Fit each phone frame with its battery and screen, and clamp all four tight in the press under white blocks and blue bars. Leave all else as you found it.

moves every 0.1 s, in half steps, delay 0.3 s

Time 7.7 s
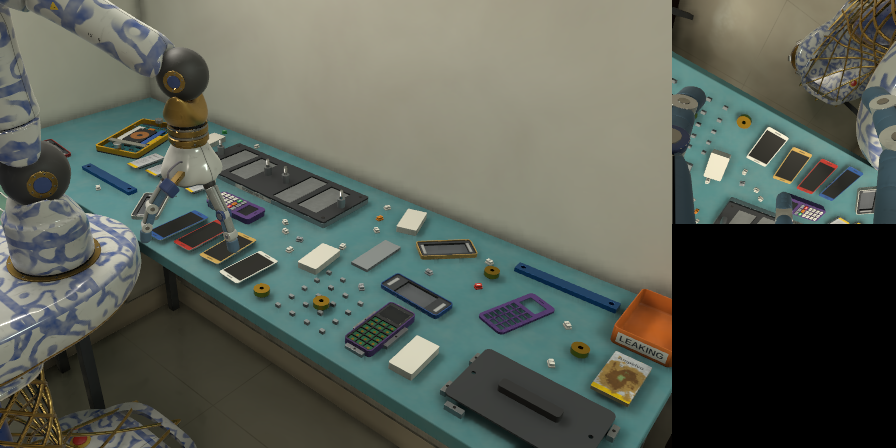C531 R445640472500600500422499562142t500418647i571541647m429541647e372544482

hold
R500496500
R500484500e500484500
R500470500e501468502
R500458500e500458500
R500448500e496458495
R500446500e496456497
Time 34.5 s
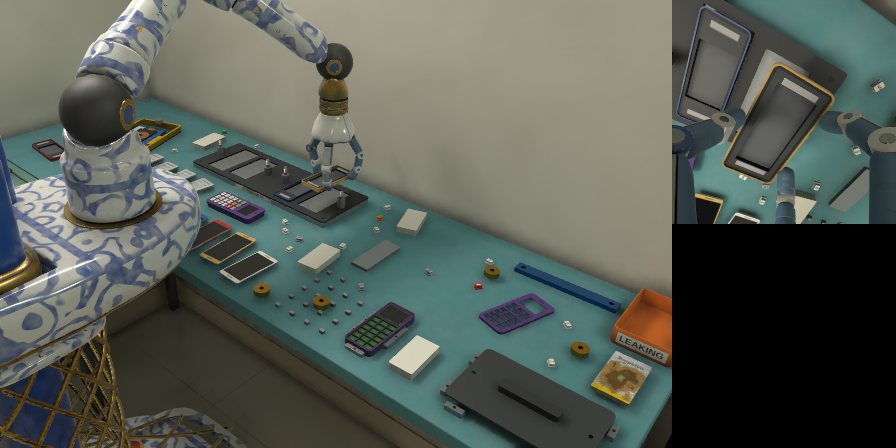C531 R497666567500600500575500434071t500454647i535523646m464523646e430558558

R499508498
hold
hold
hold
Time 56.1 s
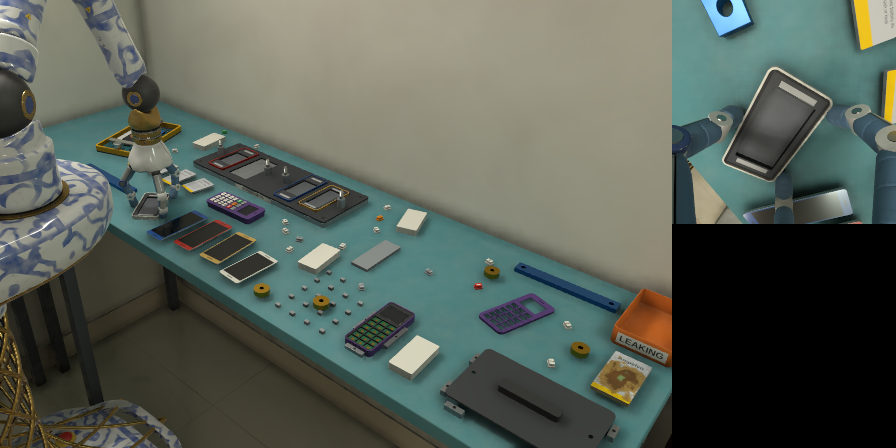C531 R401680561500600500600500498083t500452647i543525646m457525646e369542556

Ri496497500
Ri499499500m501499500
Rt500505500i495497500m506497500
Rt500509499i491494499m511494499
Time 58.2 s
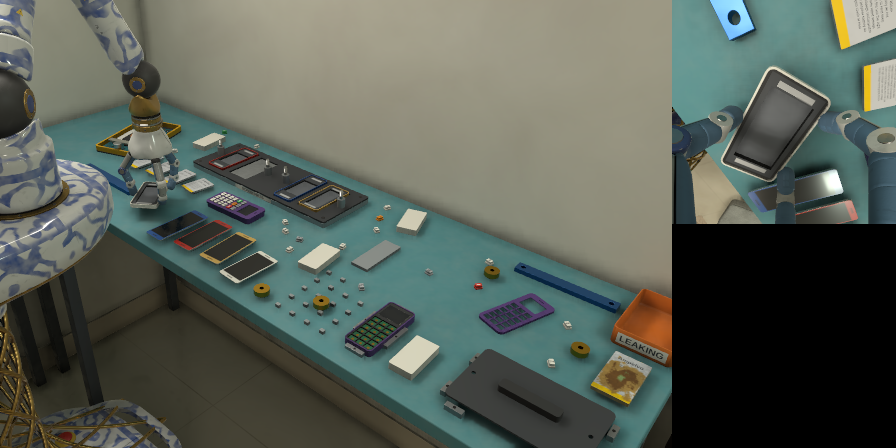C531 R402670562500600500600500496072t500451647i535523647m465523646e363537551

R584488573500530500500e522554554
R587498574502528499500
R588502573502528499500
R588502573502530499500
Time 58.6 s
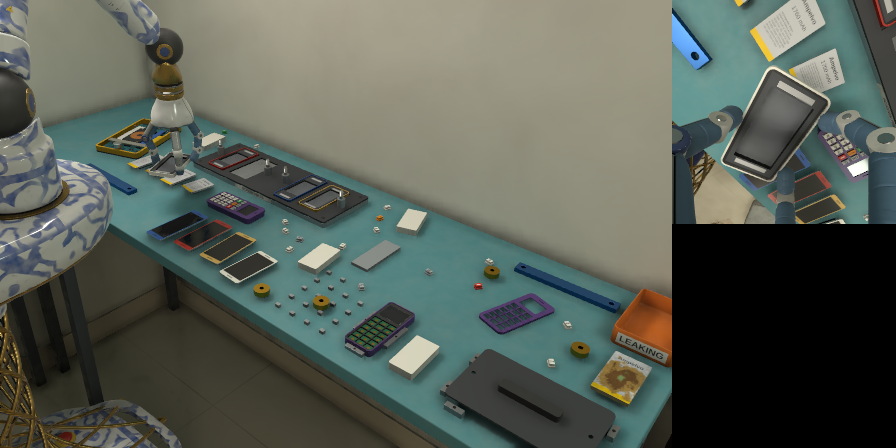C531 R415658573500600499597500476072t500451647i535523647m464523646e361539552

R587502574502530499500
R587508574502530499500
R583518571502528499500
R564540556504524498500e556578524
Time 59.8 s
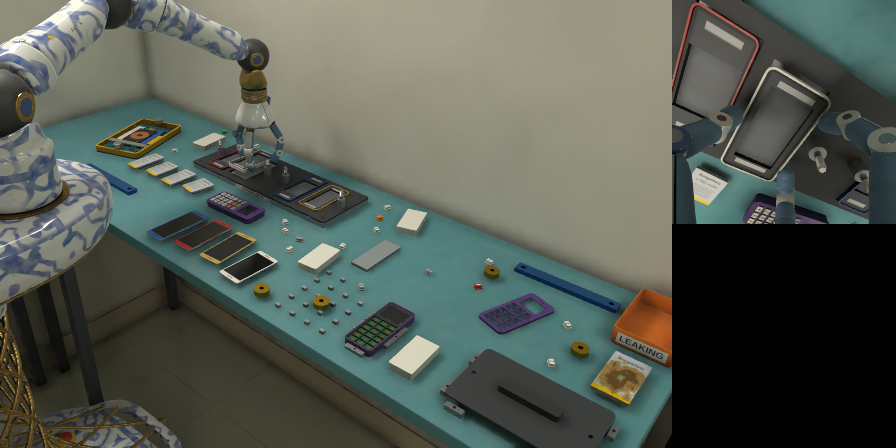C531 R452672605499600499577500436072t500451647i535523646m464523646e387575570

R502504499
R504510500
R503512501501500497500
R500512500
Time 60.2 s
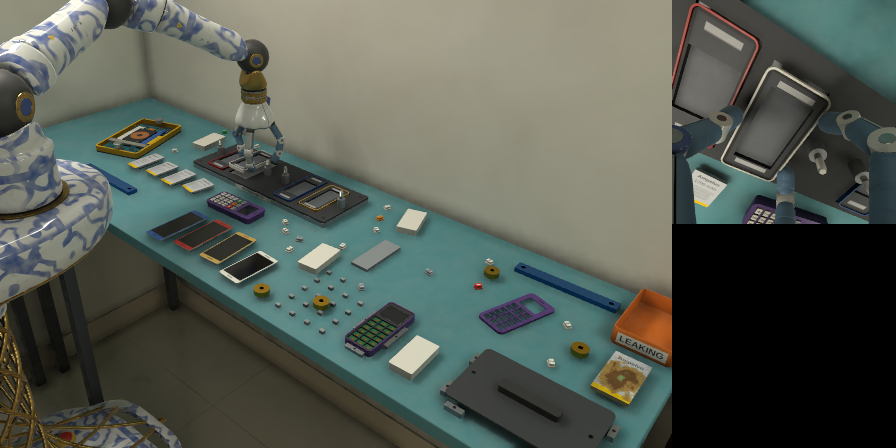C531 R452673605500600500577500436072t500451647i535523646m464523646e387575570

R497508499500500500500
R500506500
hold
R500500500t500504500i499497500m501498500
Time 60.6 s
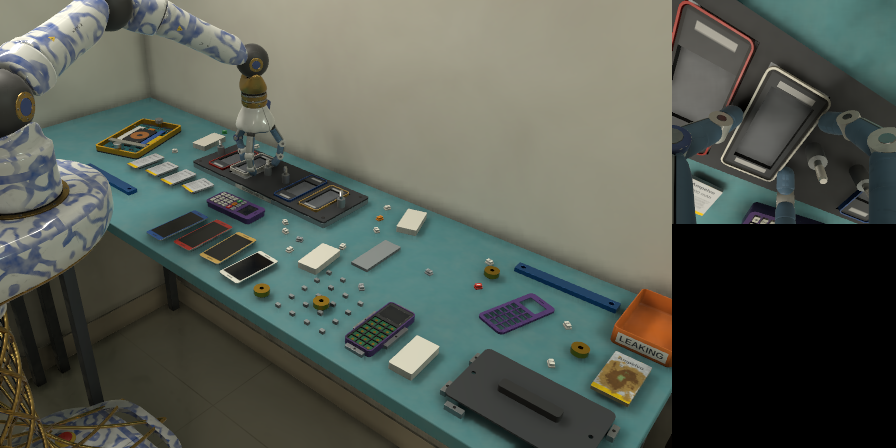C531 R452675605501600500577500436072t500451647i535523646m464523646e387576571

Rt500501500i500499500m500499500
Rt500499500i501500500m499500500
Rt500499500i501501500m499501500
Rt500498500i502501500m498501500
Rt500498500i503501500m497501500
Rt500496500i507503500m493504500
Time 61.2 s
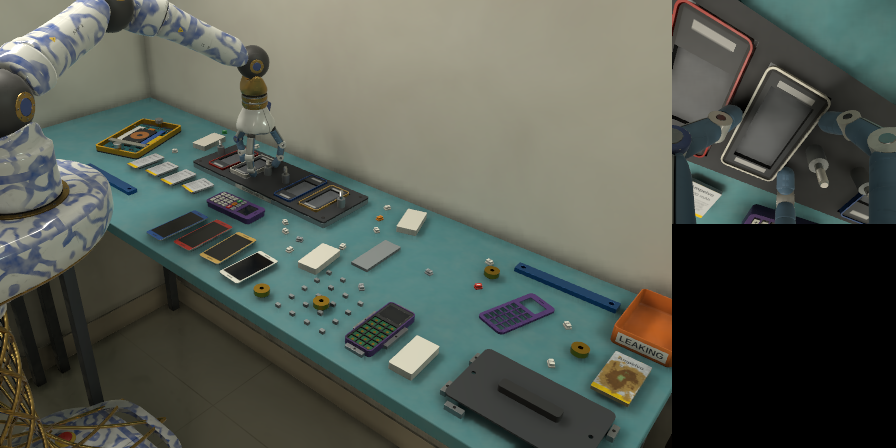C531 R452676605500600500577500436074t500450647i535523646m464523646e388577571

Ri508503500m493503500
Ri506502500
Rt500497499m497500500
hold
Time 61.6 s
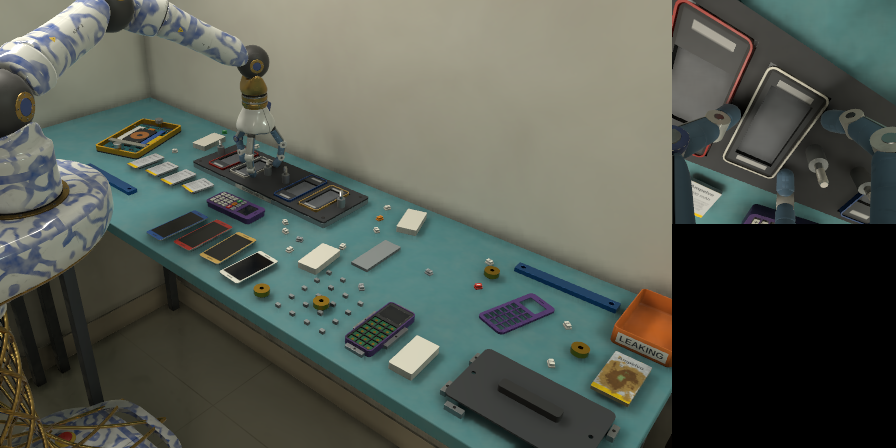C531 R452675605500600500577500436082t500448647i540525646m459525646e388577571

Rt500496499
Rt500496500
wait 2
R498484501
R498464501t500502500i498498500m502498500
R499448498t500510500i493495500m507496500
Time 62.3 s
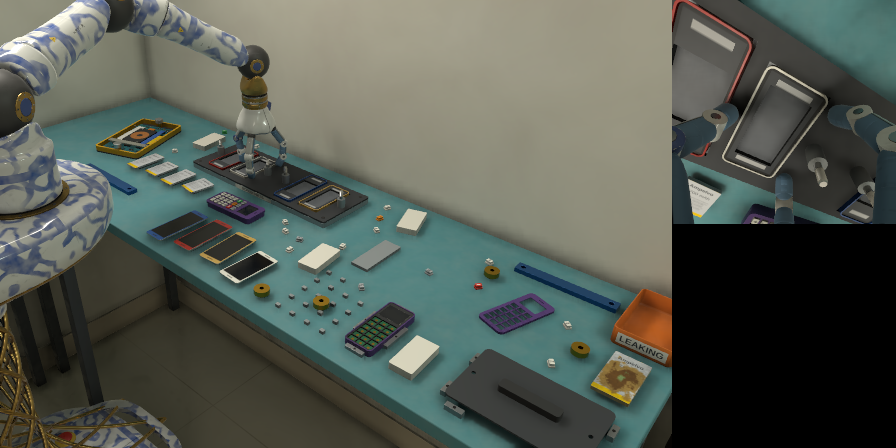C531 R452675605500600500577500436088t500447646i544526646m455526646e388577571

R496442497500496500500t500513500i490493500m511494500
R473444491498472501500t500512500i490494500m511494500
R444450485498446501500t500508500i495497500m505497500e450442488
R423466479500434500500t500504500i495497499m505497499
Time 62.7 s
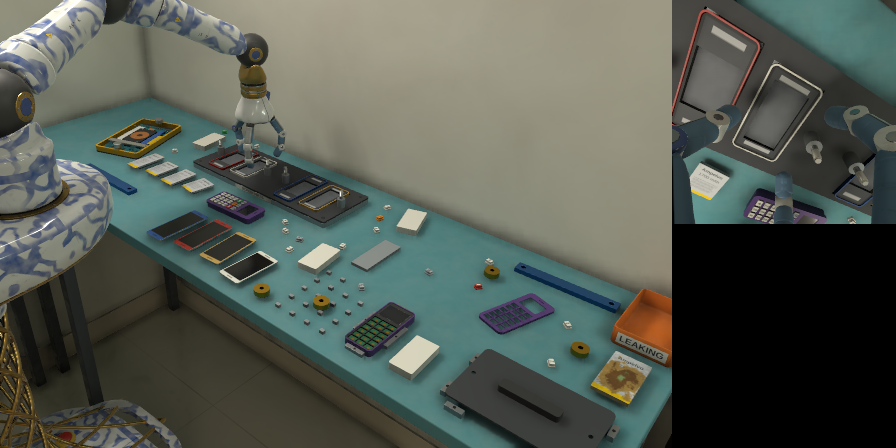C531 R452666605500600501578500437074t500454646i538522646m461522647e386571569

R415482476500432500500i499499500m502499500
R413494475498432501500m501500500
R409498477498430501500t500504499i496498499m504498499
R409500477498430501500t500502500i499499500m501499500
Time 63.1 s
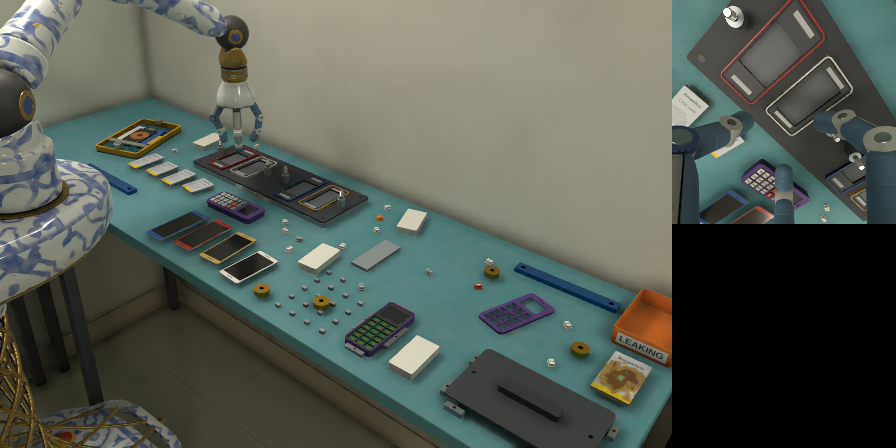C531 R440659602501600501595500469059t500461646i532519646m468519646e377561567

R413504475498430501500i499499500m501499500e457460472
R415516476498432501500t500502500i496498500m504498500
R420530481498432501500t500500501i499500500m501500500
R433550486498432501500t500503499i496498499m504498499
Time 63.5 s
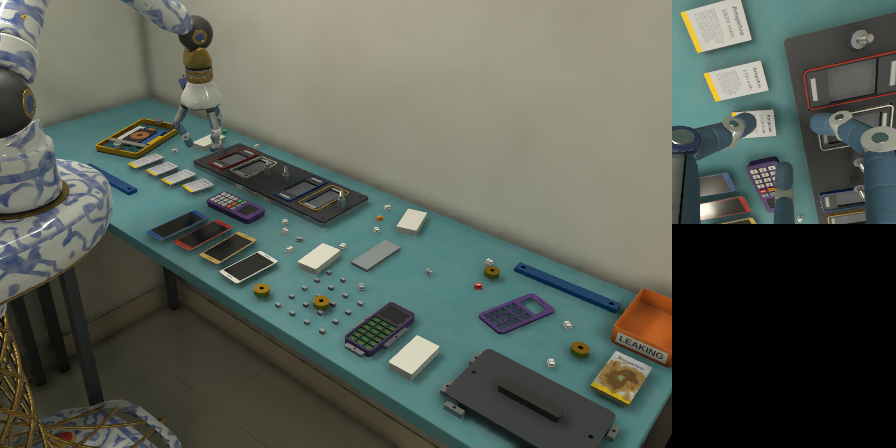C531 R419658596500600501596499526055t500464646i531517646m470518646e365546559

R451564486498436501500t500500501i502501501m498501501
R474560492500456500500i502501501
R490546498500476500500t500500501
R497526499
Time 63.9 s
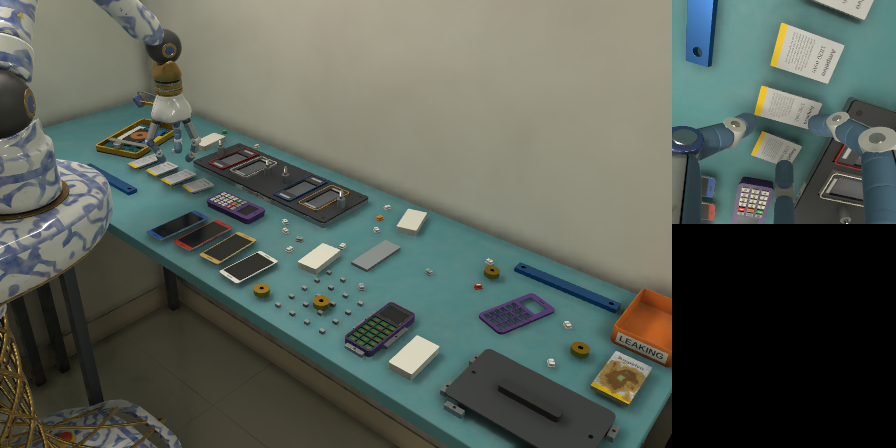C531 R405667592500600500576500565050t500465646i528516646m473516646e362544557

hold
hold
hold
hold
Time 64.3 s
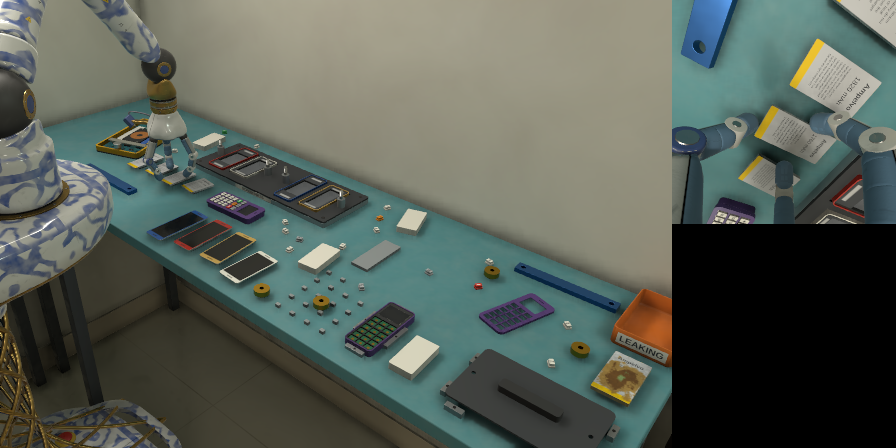C531 R403675592500600500564500576053t500465647i530517647m470518647e365547560

R502508499
R502516499
R502518499
R500516500
R500512500501498502500
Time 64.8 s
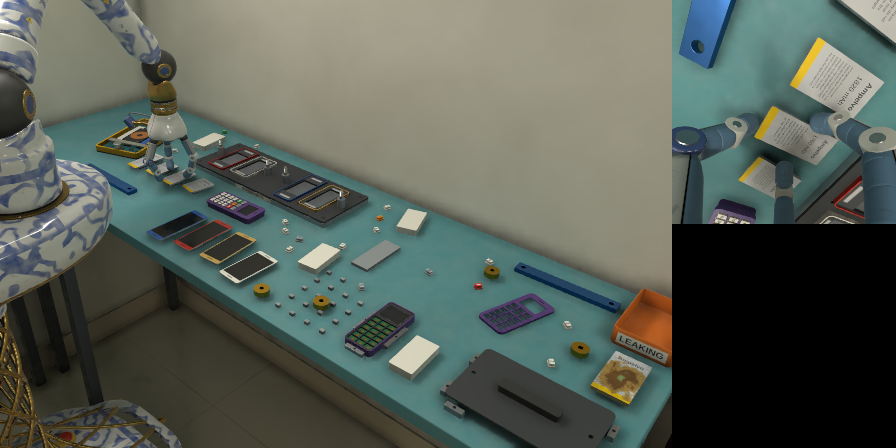C531 R403676592500600500565500576053t500465647i530517647m470518647e365548560

R503508501
R503504501500500500500
R500500500
hold
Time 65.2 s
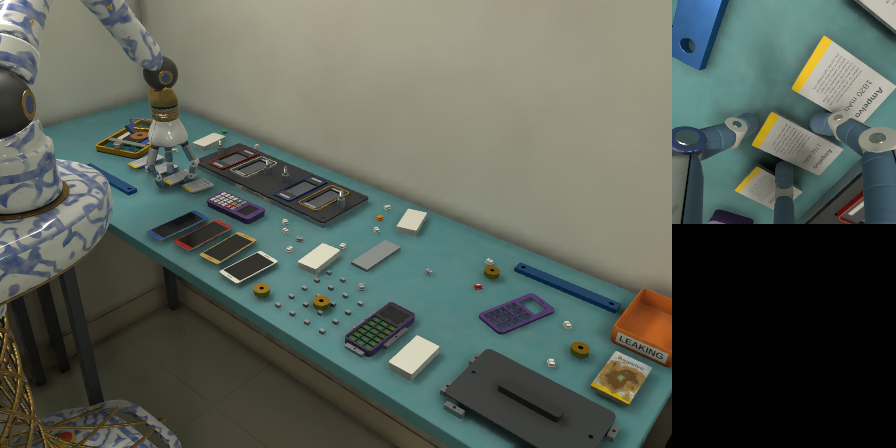C531 R403679592500600500564500577053t500465647i530517647m470518647e367550562

Rt500504500i497499500m503498500
Rt500506500i495497500m505497500
Rt500506500
Rt500506500i495497500m505497500
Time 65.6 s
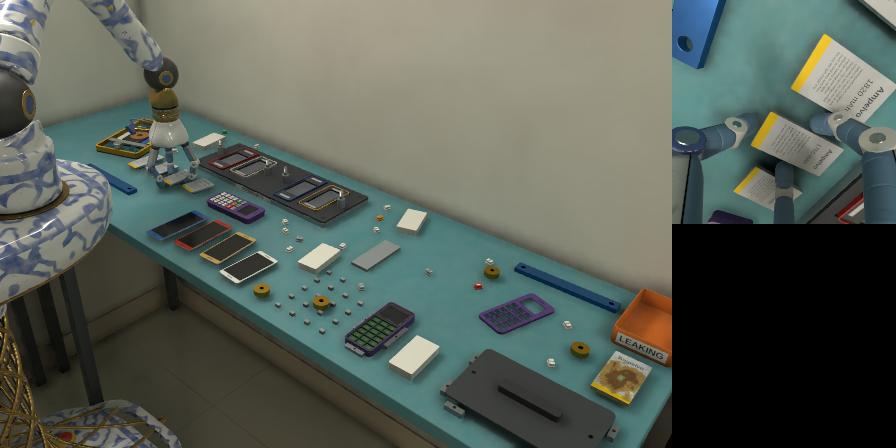C531 R403679592500600500564500577052t500466647i530517647m471517647e367550562

Rt500503499i497498499m504498499
Rt500505497i493496497m507496497
Rm507496497
hold
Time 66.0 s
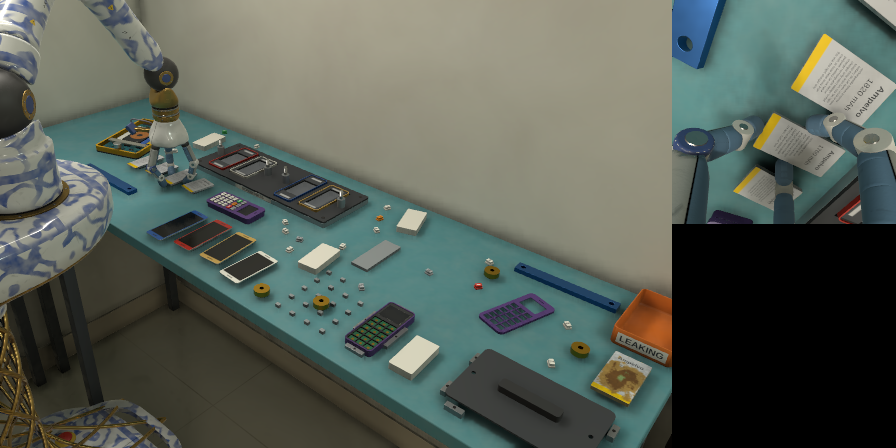C531 R403679592500600500564500577044t500472647i527515647m474515647e367550562

Rt500504499i493497498
hold
Ri493498498
hold
Rt500503499i494498498m506498498
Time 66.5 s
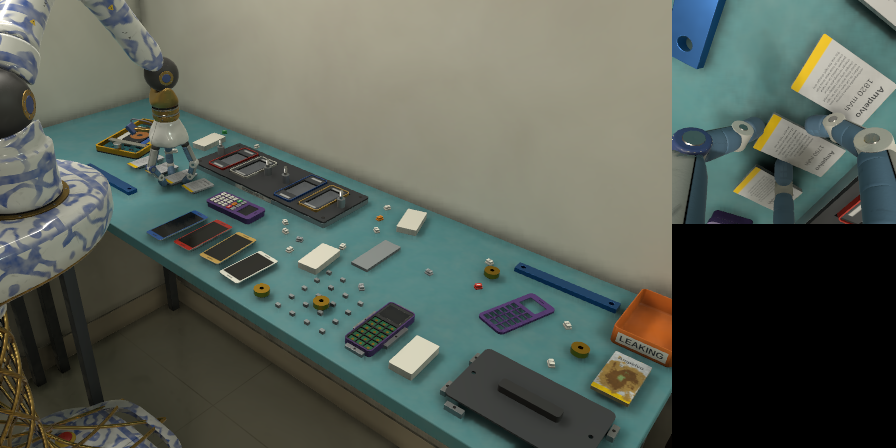C531 R403679592500600500564500577042t500472646i526515646m474515647e367550562

Ri495498498
R500492500m506499498
R500484500i495498499
R500472500t500502500
R502460499m505498499
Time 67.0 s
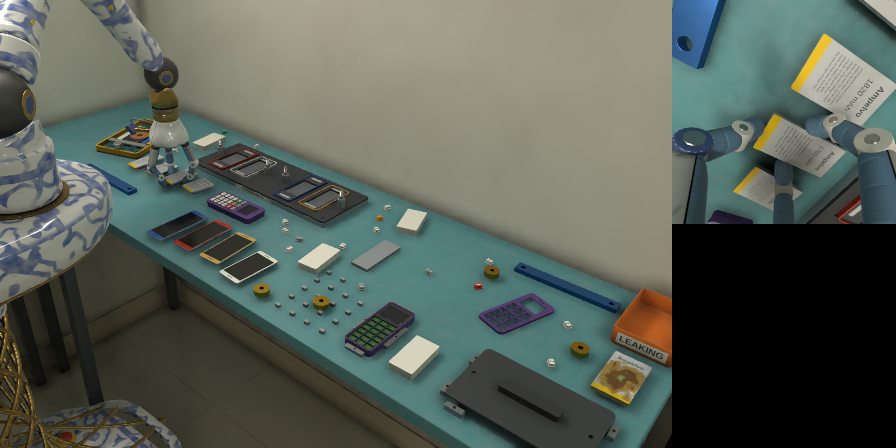C531 R403679592500600500564500577043t500472646i526515646m474515647e367550562

R515436504i495498499e485470478
R533420509e492468475
R561426517e515482484
R586448523i494498498m505498498e537504502
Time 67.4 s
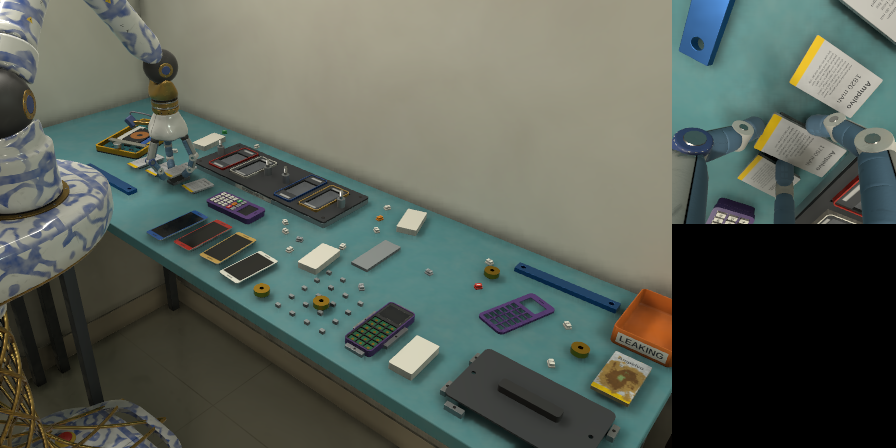C531 R404674592500600500564500577043t500472647i527515647m474515646e366547559

R602474527e553524517
R607492528e562538523
R607504528e568548525
R604514528502500499500e569556524
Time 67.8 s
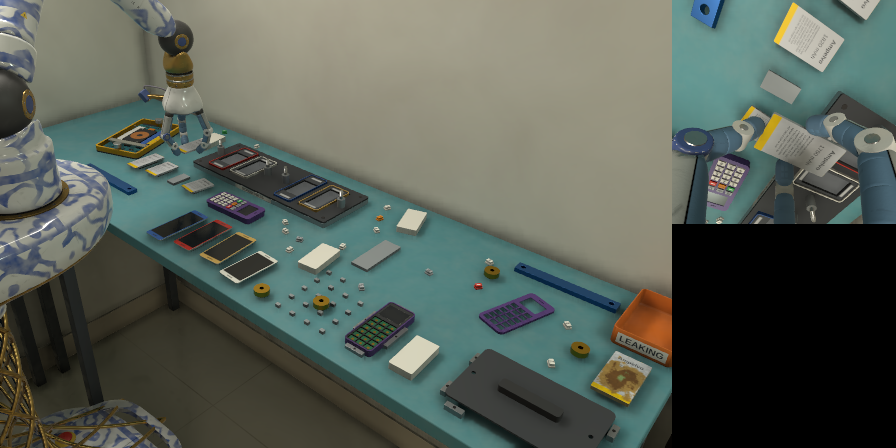C531 R418659596500600500564500577043t500472647i527515647m474515647e371545558

R586536523
R564552518
R536554509
R512544503
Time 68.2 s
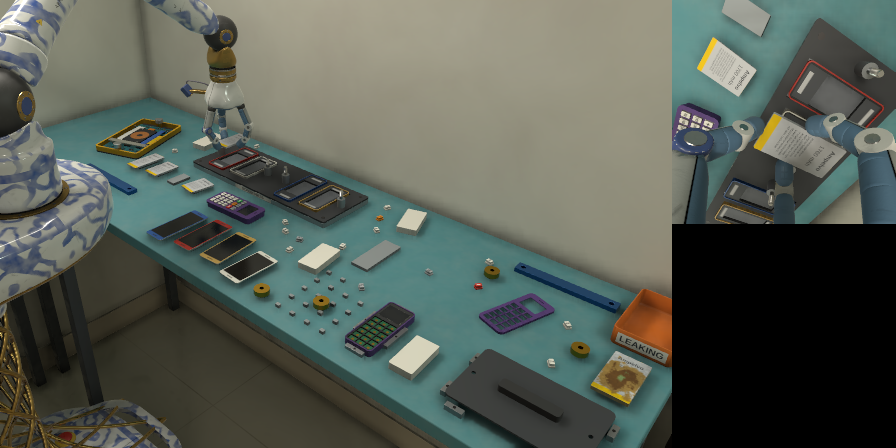C531 R440660602499600500564501577043t500472647i526515646m474515646e386556563

R498524501i495499499
hold
hold
hold
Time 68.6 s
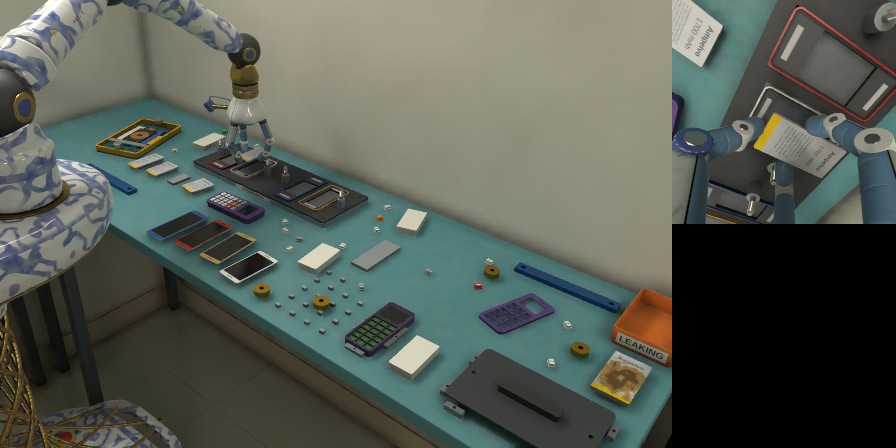C531 R447670604499600500564501577043t500472647i526515646m474515646e391563565

R499506498501498502500
R499512498
R501512497503498501500
R499510498
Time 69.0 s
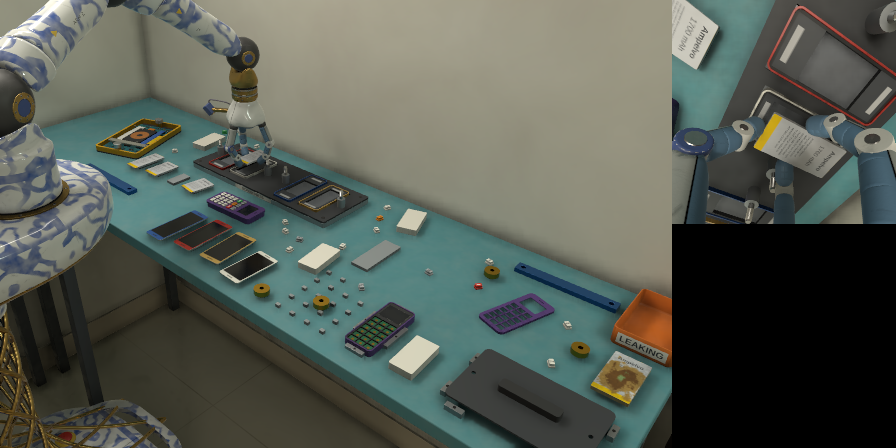C531 R446671604499600500564500577043t500472647i526516647m474515646e391564565

R500508500500500500500
R500506500
R500504500
Rt500501500i496499499m504499500
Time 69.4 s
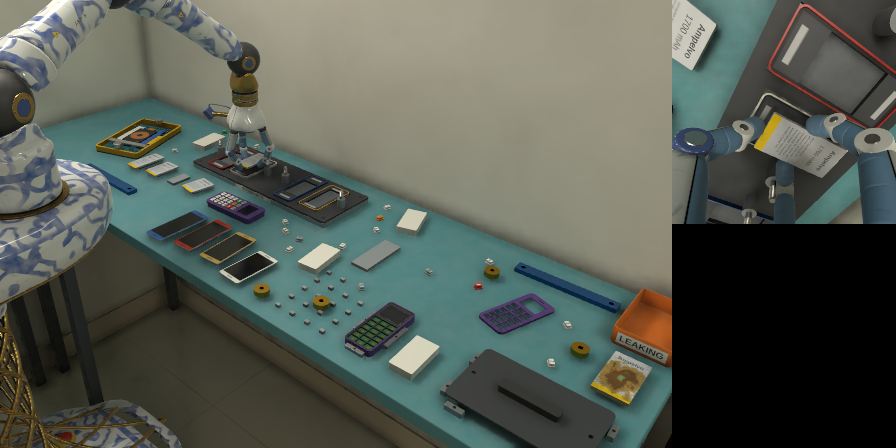C531 R446674603499600501563500578043t500472647i527516647m474516646e392565565

Ri499500500m501500500
Rt500499500i501500500m499500500
Ri501501500
Rt500498500i501501500m498501500
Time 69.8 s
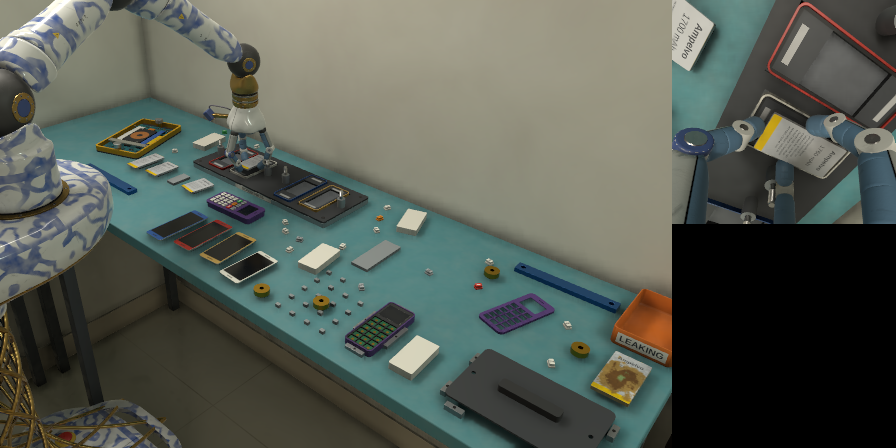C531 R446674604499600501563500578044t500472647i527516647m474516647e392565565

Rt500497500i502501500m498501500
Rt500497500i502501500m497501500
Ri501500500
Rm497501500
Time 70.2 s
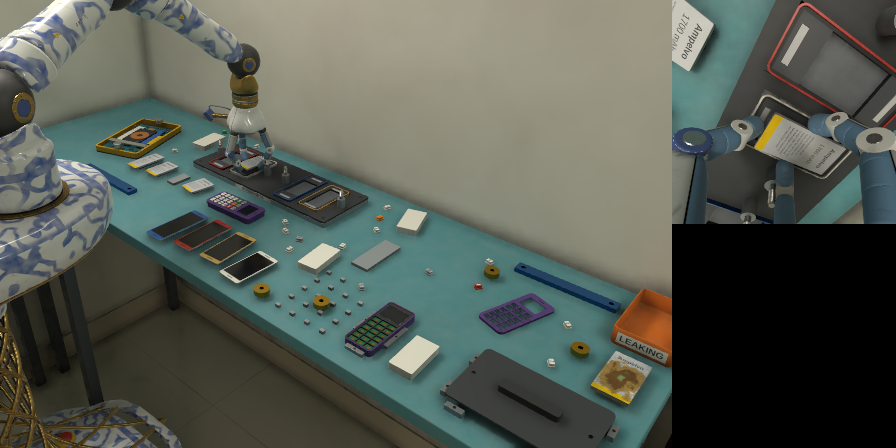C531 R446674604499600501563500578047t500470647i528517647m473517647e392565565

Ri499500500
Rm497501500
Rm498500500
Rm498500499
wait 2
R501490497
R498482501
R479486517501500506500m498499501
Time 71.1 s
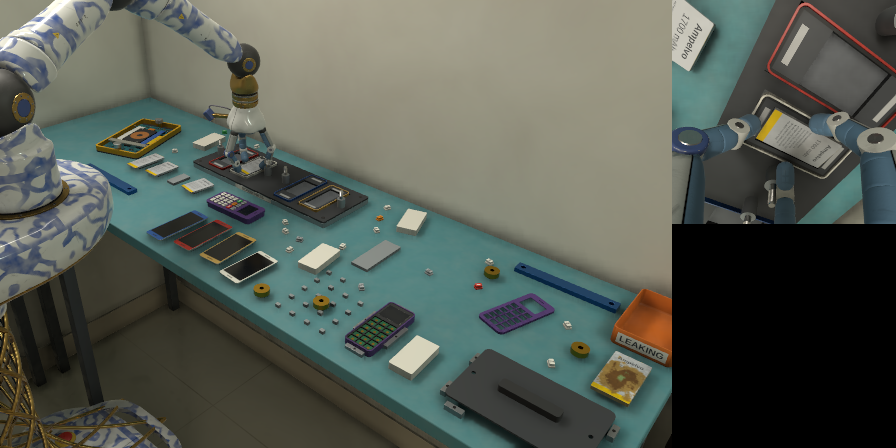C531 R446674604499600501563500578051t500468647i529517647m471519646e392565565

R461494534501502511500
R454500542501502511500t500498500m501499501
R456500539501502511500m503499501
R471504523t500499500m502499500
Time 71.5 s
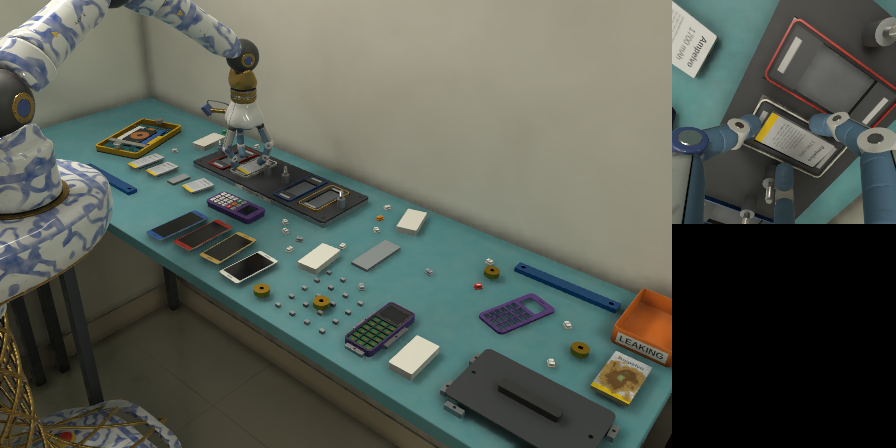C531 R442672607495600501563502577052t500468647i529517647m468518646e391565565

R490510507502500504500
R500508500
R505502497
R506500495e499504503
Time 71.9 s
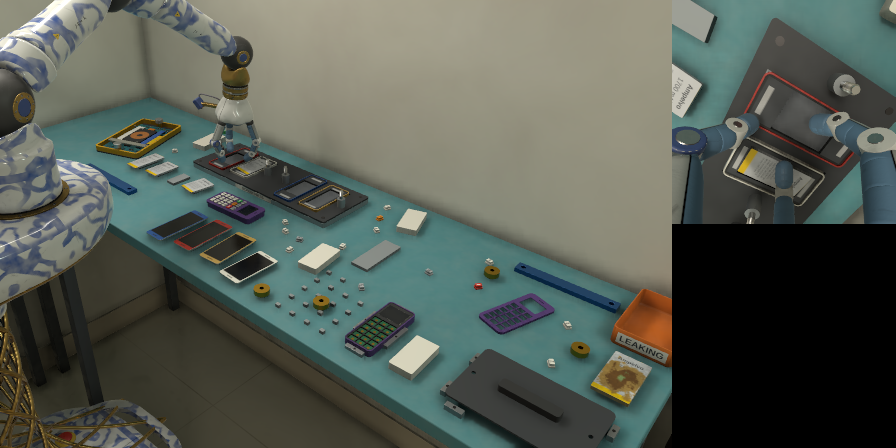C531 R436673612490600501564505577052t500466647i529517647m470517647e390566566

R506500495
hold
hold
hold
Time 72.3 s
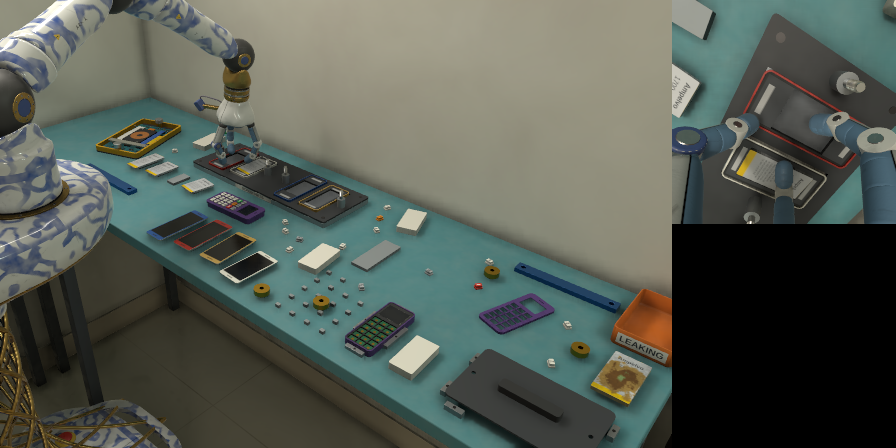C531 R437673611490599502564505577052t500466647i529517647m471517647e390567567

R500484500t500495500i504502500m496502500
R499466498
R496446495
R491440486499502498500
R475448461498506496500
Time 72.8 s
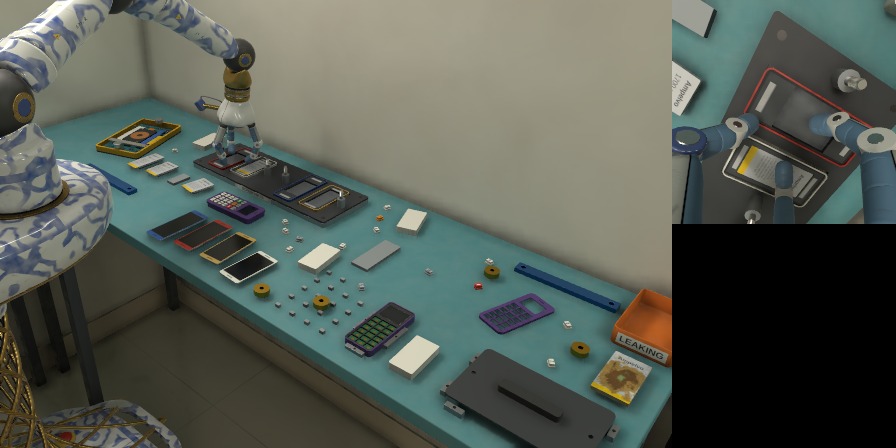C531 R437672611490599502564505577054t500465647i530518647m470517647e390566566

R456462437497510495500
R444480420497510493500
R442496417497510493500e443442470
R446516420495510494500e451460477
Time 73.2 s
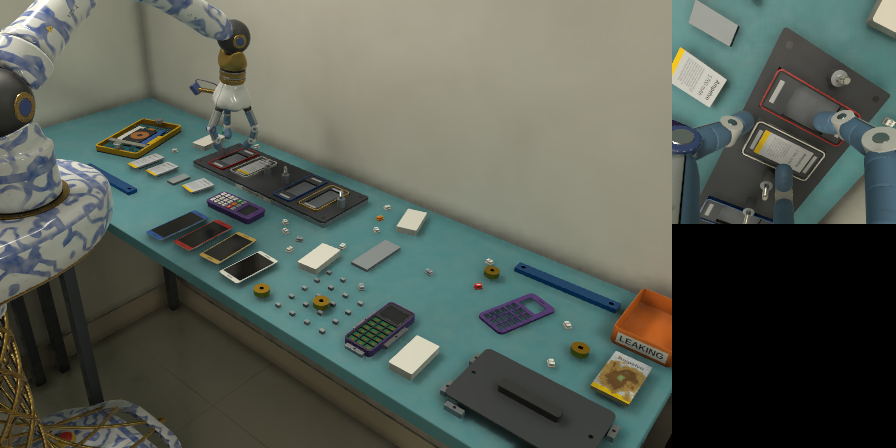C531 R433660606492600502566504575061t500461647i533519647m467519647e383552561

R449536427495510494500e464478486
R465554450496508495500e486502502
R481564474498506496500e502522519
R496558491e511528523
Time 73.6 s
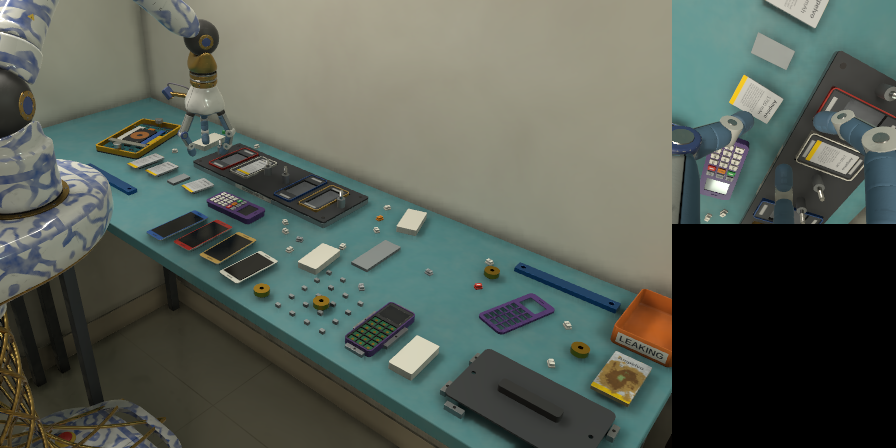C531 R422661589498600501572501569061t500461647i533519647m467519647e373542555

R498542496
R500522500
hold
hold
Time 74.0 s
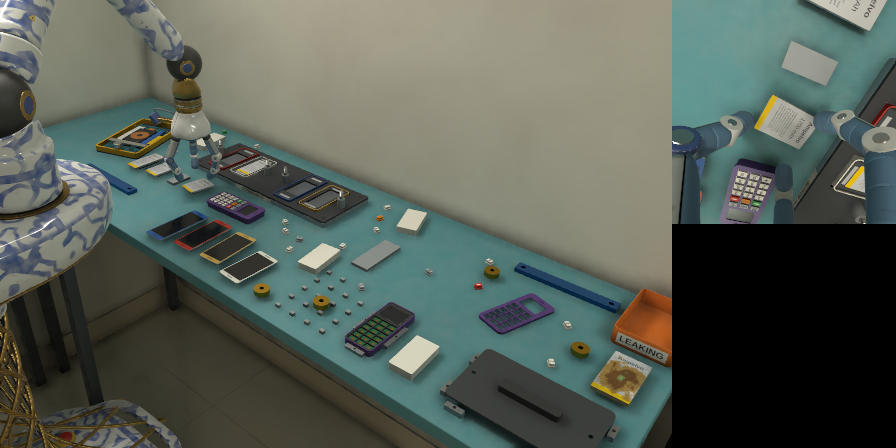C531 R419673584500600500574500567061t500461647i533519647m467519647e375547559

hold
hold
R500508500
R500516500
R500518500
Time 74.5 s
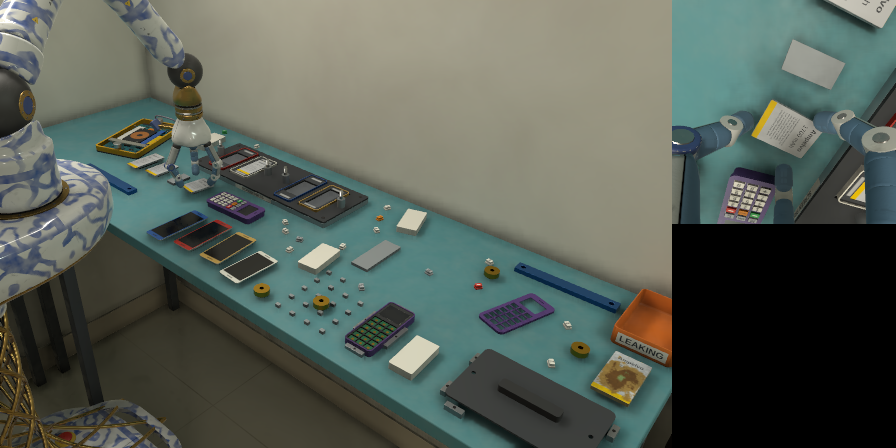C531 R419675584500600500574500567061t500461647i533519647m467519647e375548560

R500514500
R500510500
R500508500
hold
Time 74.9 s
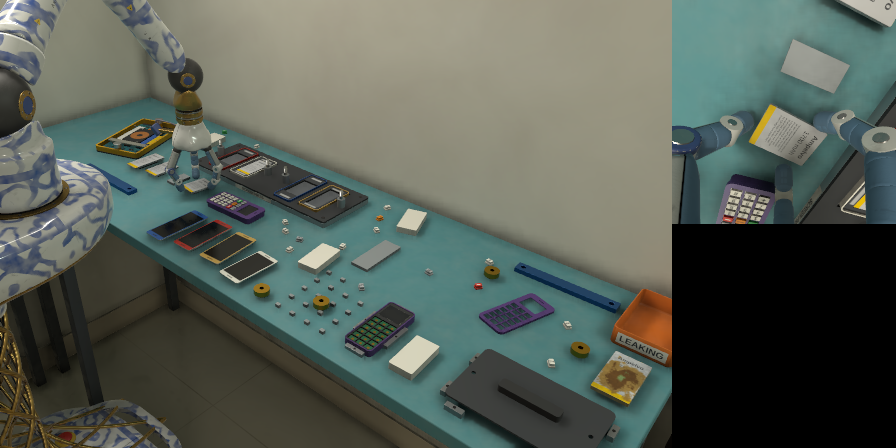C531 R419678584500600500574500567061t500461647i533519647m467519647e376550561

hold
Rt500504500i497498500m503499500
Rt500506500i495497500m504498500
Rt500506500m504498500
Rt500506500i495497500m504497500
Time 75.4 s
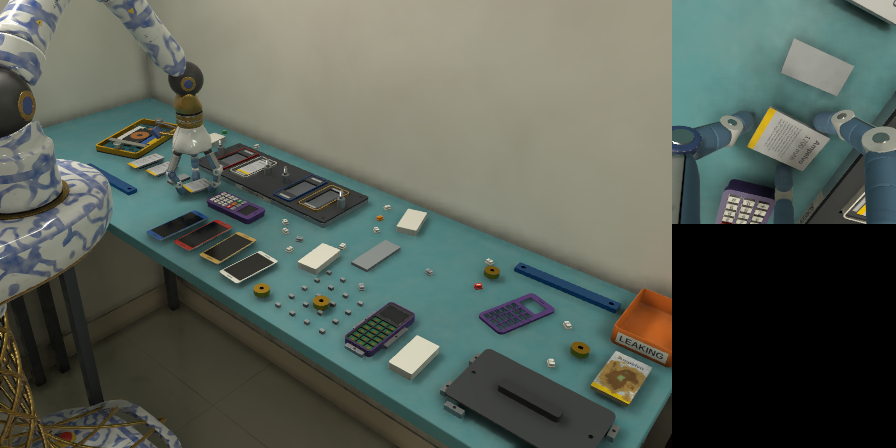C531 R419679584500600500574500567061t500461647i533519647m467519647e377550561

Rt500502499i497498499m502499499
Rt500505498i493495497m507496498
Ri492496497
Ri493497498
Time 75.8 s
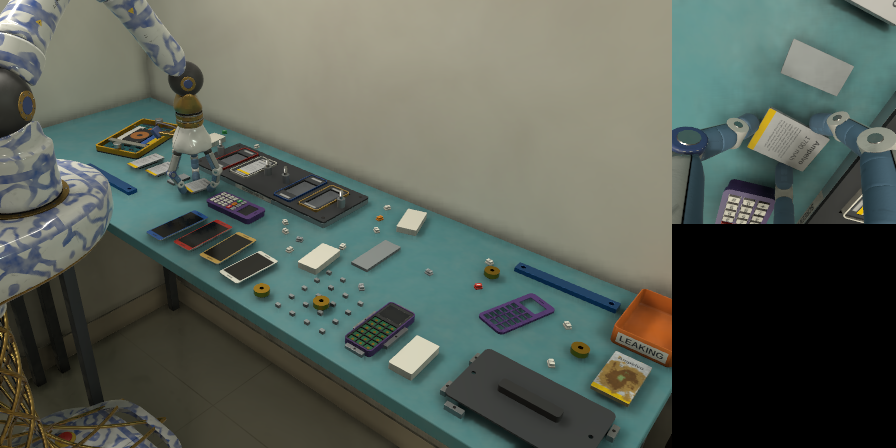C531 R419679584500600500574500567052t500467647i529517647m470518647e377550561

Rm507497498
hold
hold
Rt500503499i494498498m506498498
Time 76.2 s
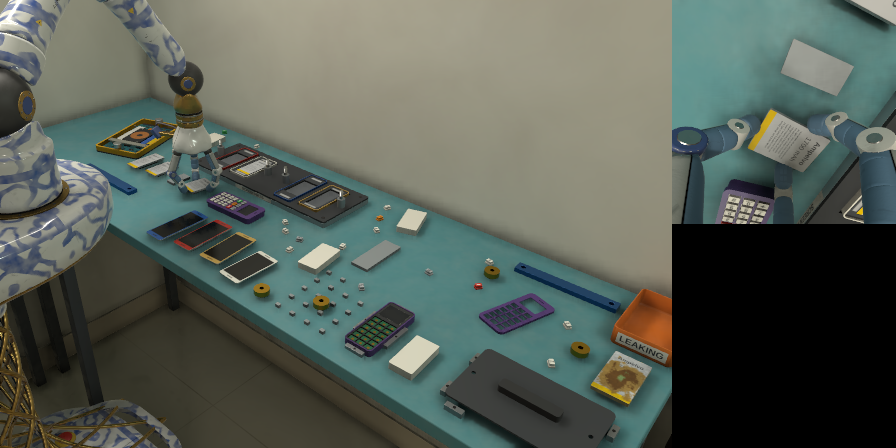C531 R419679584500600500574500567050t500468646i528516647m470517646e377550561

R500498500
R500492500i495498499m505499499
R500484500
R500474500t500502500
R500462500
R502448499
R503438505498498501500i495498498
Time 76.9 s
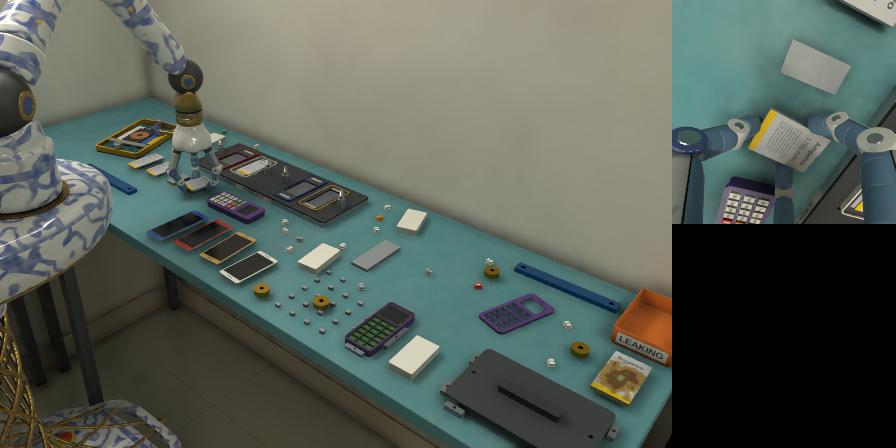C531 R418677584500600500574500567050t500468646i529517647m470517646e376548560

R515436531498494501500t500502499
R529440559500492500500i495499499
R539458581500490500500e504528522
R543480590500490500500
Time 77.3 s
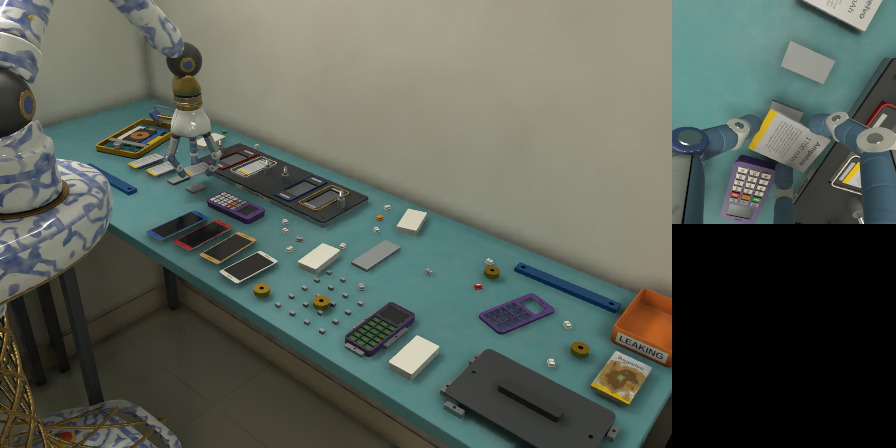C531 R419667584500600500574500567050t500468647i529517647m470517646e373544556

R545500594500490500500
R544514592500490500500
R536536574502492499500
R524554555502492499500
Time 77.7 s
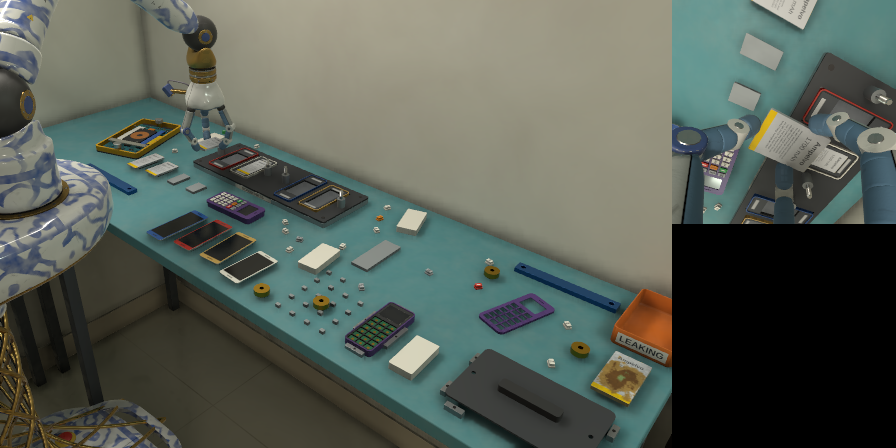C531 R427658602499600499568501573051t500468646i529517647m470517646e376552562

R512554530
R504544509
R500524500
hold
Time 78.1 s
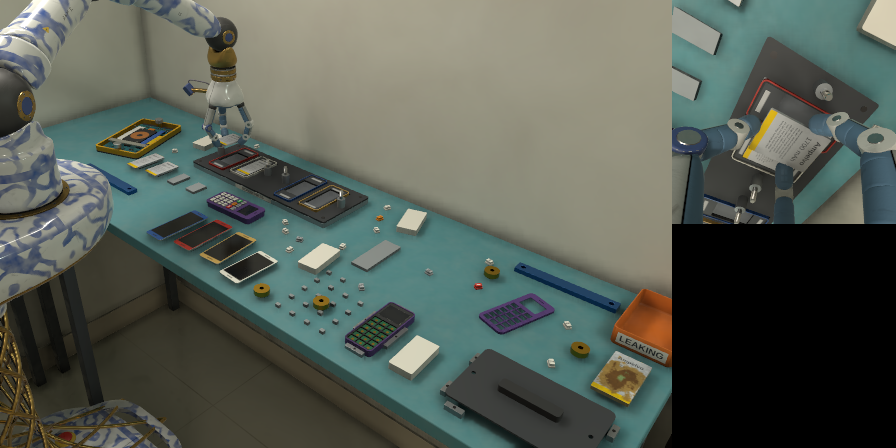C531 R433665616499600498564502577051t500468646i529517647m470517646e382563567

R500500500502500499500
hold
hold
R500506500502500499500
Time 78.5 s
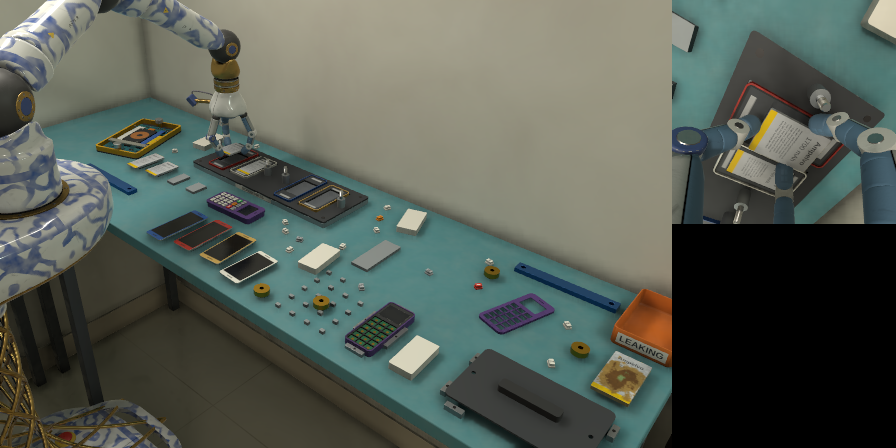C531 R434671617500600499564501577051t500468646i529517647m470517646e383567569

R501512497
R501514497503500501500
R500512500
R500510500
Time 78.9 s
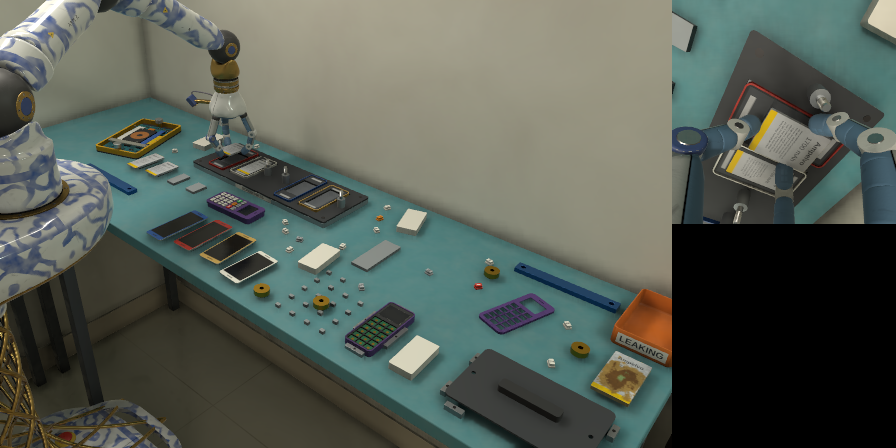C531 R434671617500600500564500577051t500468646i529517647m470517646e383567569

R500506500
hold
Rt500501500i496499499m504499499
Rt500501500i499500500m501500500
